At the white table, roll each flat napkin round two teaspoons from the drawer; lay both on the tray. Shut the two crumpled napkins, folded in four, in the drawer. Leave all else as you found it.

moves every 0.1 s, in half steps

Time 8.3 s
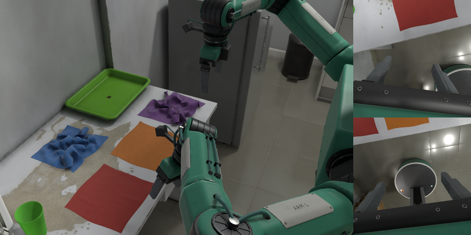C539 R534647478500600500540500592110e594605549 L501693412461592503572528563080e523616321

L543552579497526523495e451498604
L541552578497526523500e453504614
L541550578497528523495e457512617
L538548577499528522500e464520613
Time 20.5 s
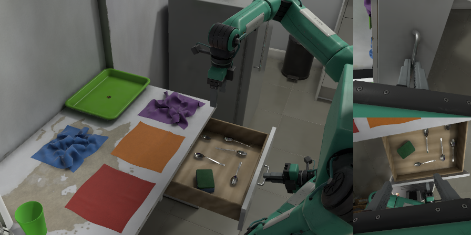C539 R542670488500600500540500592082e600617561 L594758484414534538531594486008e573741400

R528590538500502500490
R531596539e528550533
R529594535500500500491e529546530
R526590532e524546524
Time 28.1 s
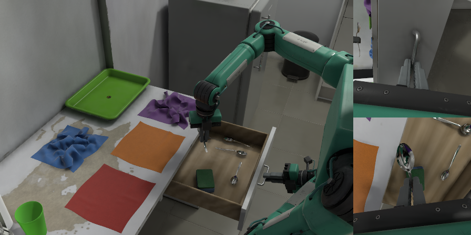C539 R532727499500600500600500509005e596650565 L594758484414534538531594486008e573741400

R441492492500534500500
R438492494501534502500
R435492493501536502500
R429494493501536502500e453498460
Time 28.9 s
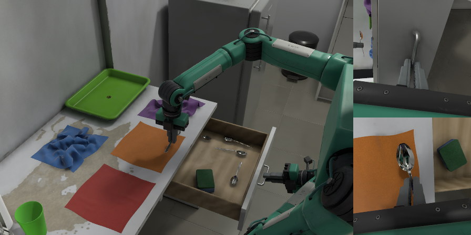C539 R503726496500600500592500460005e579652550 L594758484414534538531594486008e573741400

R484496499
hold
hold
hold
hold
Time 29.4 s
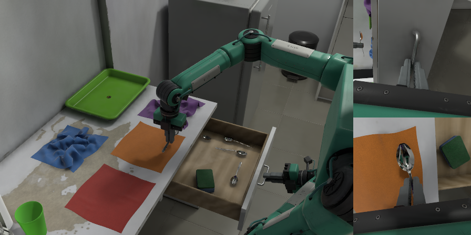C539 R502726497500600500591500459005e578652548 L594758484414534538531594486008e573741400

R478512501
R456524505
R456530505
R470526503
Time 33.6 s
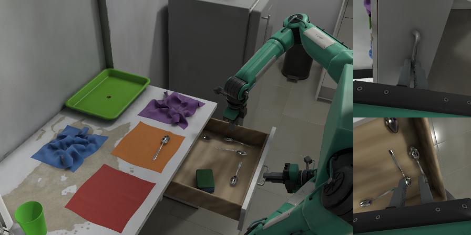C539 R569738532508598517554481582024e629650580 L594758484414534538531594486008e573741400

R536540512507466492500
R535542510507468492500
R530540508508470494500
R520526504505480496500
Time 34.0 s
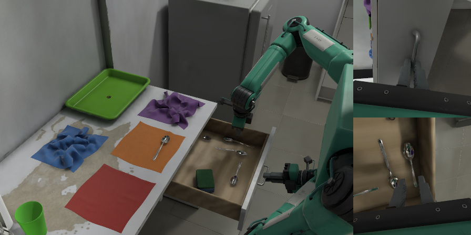C539 R575747534508597524533475591024e630653581 L594758484414534538531594486008e573741400

hold
hold
hold
R503528507
R507560515501500502497
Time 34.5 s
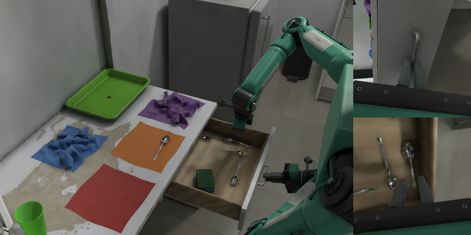C539 R576749535508597524531474591024e630654581 L594758484414534538531594486008e573741400

R510568517
R509556514
R507544510500500500500
R506538508
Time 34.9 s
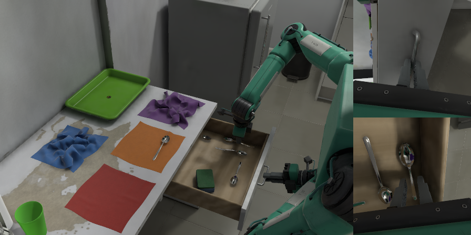C539 R577762538508597524531474591021e630660580 L594758484414534538531594486008e573741400

R503528505
R502520504
hold
hold
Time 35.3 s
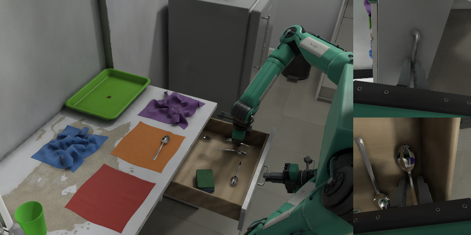C539 R578766540508597524531474591021e630662580 L594758484414534538531594486008e573741400

R502504499502500499496
hold
R503504501500500500496
hold
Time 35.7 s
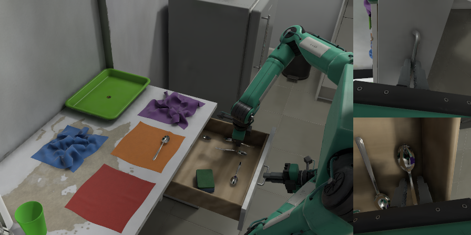C539 R578766540508597524531474591021e630662580 L594758484414534538531594486008e573741400

hold
R502502499502500499496
hold
R502500499502500499497
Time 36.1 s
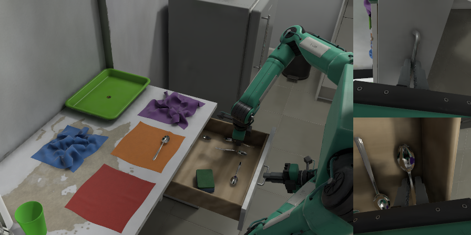C539 R578767540508597524531474591013e630662580 L594758484414534538531594486008e573741400

hold
R500500500500500500497
hold
hold
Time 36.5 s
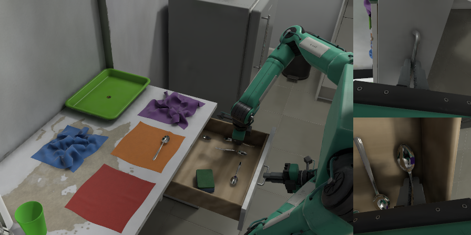C539 R578767540508597525531474591005e629663580 L594758484414534538531594486008e573741400

hold
R502500499500500500497
hold
hold
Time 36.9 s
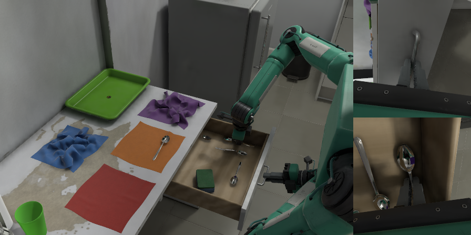C539 R578767540508597525531474591005e630663580 L594758484414534538531594486008e573741400

R498476492500500500505e496484502
R496450486
R492436482
R492438482500502500500
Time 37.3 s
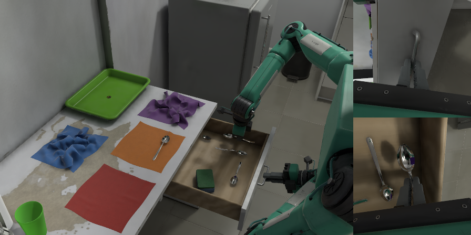C539 R577757537508597524531474591005e630658580 L594758484414534538531594486008e573741400

R488438479500514500500
R484436474500528500500
R478436471500534500500
R471436471502536499500
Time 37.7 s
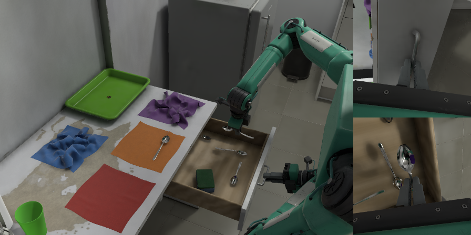C539 R573744532513597522549474583005e627654580 L594758484414534538531594486008e573741400

R465438472502536499500
R460444470500536500500e457478487
R457454469500536500500
R457464469500534500500
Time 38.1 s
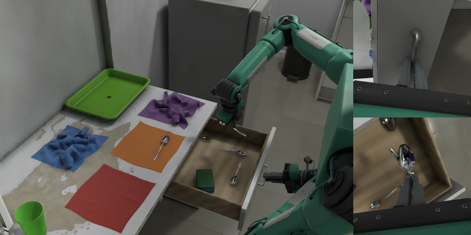C539 R564734526519596518569474568005e619650577 L594758484414534538531594486008e573740399

R454474468501536502500
R450480468501538502500
R448484469500538500500
R445484471500536500500
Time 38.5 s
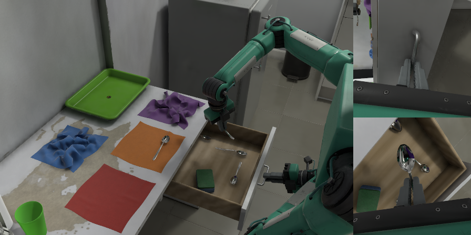C539 R555730520522597513583474549005e609650573 L594758484414534538531594486008e573740400

R440486470501536502500
R433486469501538502500
R428488469500538500500e443500467
R425488471500538500500e443498462
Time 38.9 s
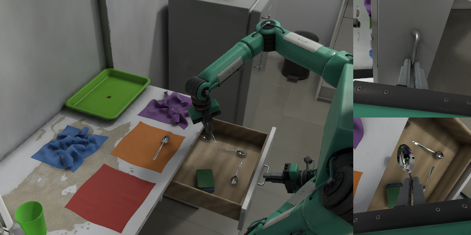C539 R541728514526596507593474525005e598650566 L594758484414534538531594486008e573741400

R421488472501536502500
R418488470501536502500
R413492470501536502500
R410494471501538502500
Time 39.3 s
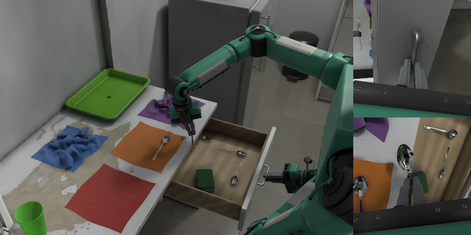C539 R521726507526596499596474496005e586651557 L594758484414534538531594486008e573741400

R406494473501538502500
R402494470501538502500
R398496470501538502500
R402498473501536502500
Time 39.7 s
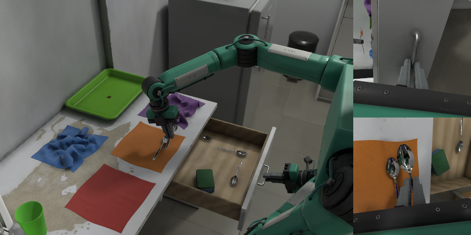C539 R500725501526596492591473469005e573654542 L594758484414534538531594486008e573741400

R437498483501522502500
hold
hold
hold
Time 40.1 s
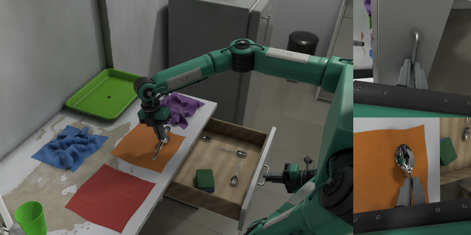C539 R495725499524597490589474463005e568655535 L594758484414534538531594486008e573741400

hold
hold
R500506496504500509500
R500514491508500518500
R501518493510500522500
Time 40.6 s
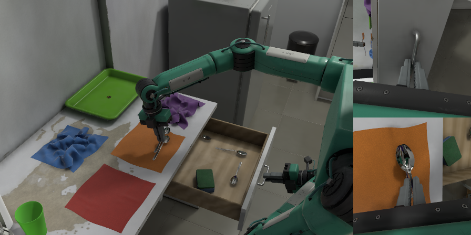C539 R495727498518598493591481463005e570655537 L594758484414534538531594486008e573741400

R499516494510500522500
R498516496508500523500
R498514496507500521500
R500514500506500513500
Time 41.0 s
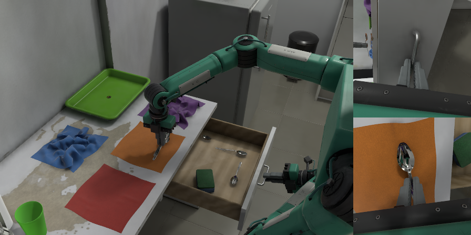C539 R494730497502600499592497462005e573654542 L594758484414534538531594486008e573741400

R500514500
R502514499
R502510499500500500511
R502504499
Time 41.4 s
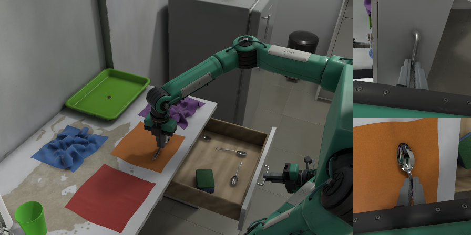C539 R494733498501600500592499462005e573656542 L594758484414534538531594486008e573741400

hold
hold
hold
hold
R502480499
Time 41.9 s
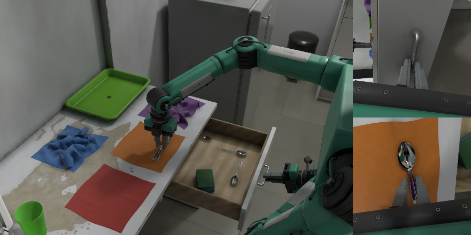C539 R494734498501600500592499462016e573656542 L594758484414534538531594486008e573741400

R502462499
R502454499
R502460499500500500503
R504460505e503476505
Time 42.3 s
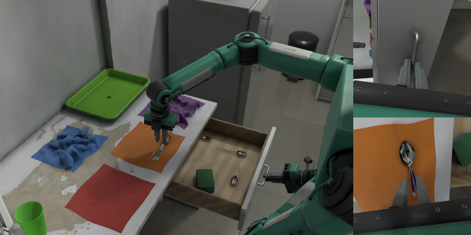C539 R494726498500600500592500462019e573652543 L594758484414534538531594486008e573741400

R509460509500502500500e509472509
R517464518
R526466528500502500504
R535464539
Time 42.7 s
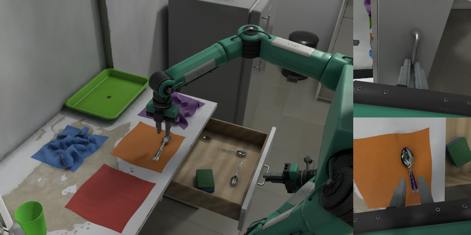C539 R497718501500600500592500461023e577646547 L594758484414534538531594486008e573741400

R542464549500502500503
R551466558
R556466564
R563468574
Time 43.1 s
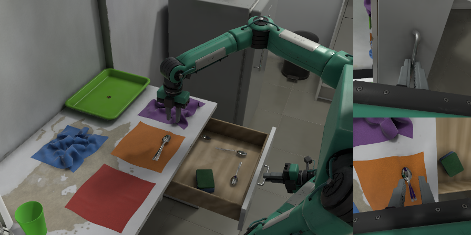C539 R507711514500600500592500460026e588642558 L594758484414534538531594486008e573741400

R566470577500502500503
R560476567
R549482554
R542486549
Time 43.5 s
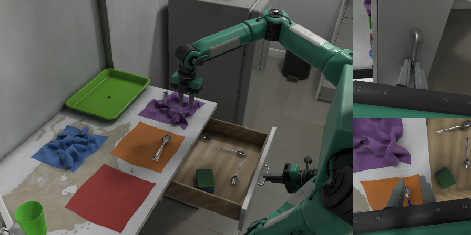C539 R519707528499600500591500459029e602640569 L594758484414534538531594486008e573741400

R540486548501500497503
R542486549e548492524
R546486552500502500500e553492524
R547486553e557496524
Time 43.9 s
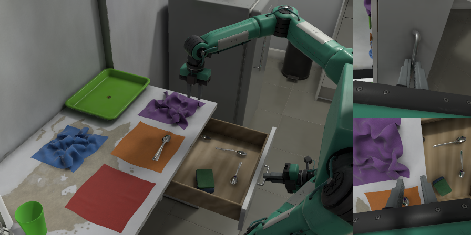C539 R527704540500600500591500459032e613639574 L594758484414534538531594486008e573740400

R545488550e551502520
R528490531e529500511
hold
R501498497
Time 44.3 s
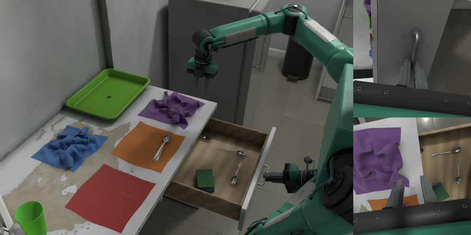C539 R533702547500600500591500459032e621639577 L594758484414534538531594486008e573741399

hold
R507500492
R530514469495500503500
R555528442487498506500
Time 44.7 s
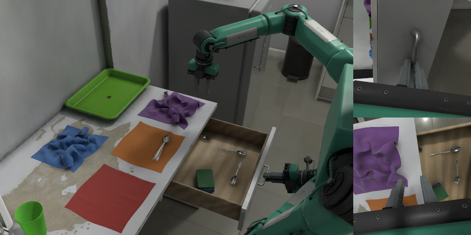C539 R535704544499600499591500459032e622639578 L594758484414534538531594486008e573741400

R568536429484498508500
R568538427484498508497
R564540429484500508500e542522509
R559542431483500506500
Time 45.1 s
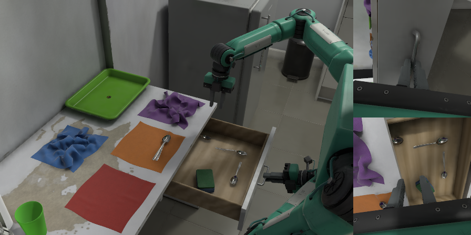C539 R547711532495599489592500460029e633645581 L594758484414534538531594486008e573741400

R552540436483498506500
R550542442484498508500
R546542446484498508500
R542544448484498508497
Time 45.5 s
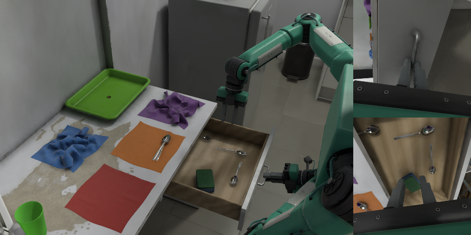C539 R560721518490596476592500461029e641650583 L594758484414534538531594486008e573741400

R535546453483498506500
R531546457485500507500
R526546461489500505500e509518500
R524548467
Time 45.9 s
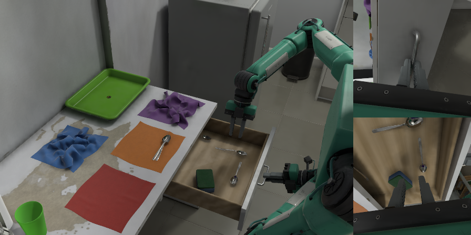C539 R566731509486593466592500461026e645656583 L594758484414534538531594486008e573741400

R522550470
R522552470
R519552474
R516554477
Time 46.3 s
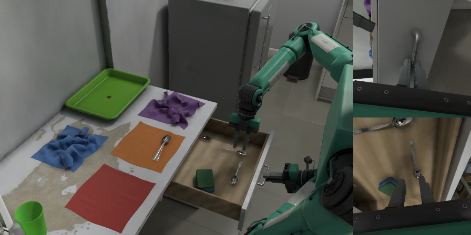C539 R571743503486593465592500462026e642661582 L594758484414534538531594486008e573741400

R513554481
R508550483
R505532491
R502512495
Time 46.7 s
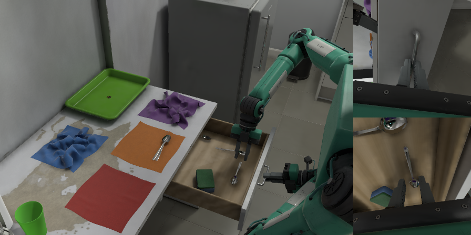C539 R572752500486593465592499462026e640666581 L594758484414534538531594486008e573741400

hold
hold
R498518490500500500497e483506497
R493538481e467518491
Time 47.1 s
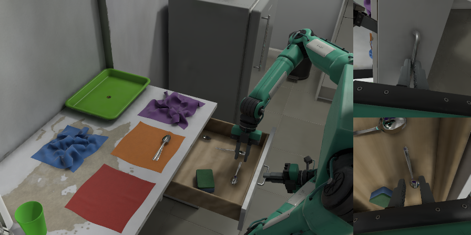C539 R572754500486593465592500462026e638667581 L594758484414534538531594486008e573741400

R490546478
R492540482
R496534486
R499528487
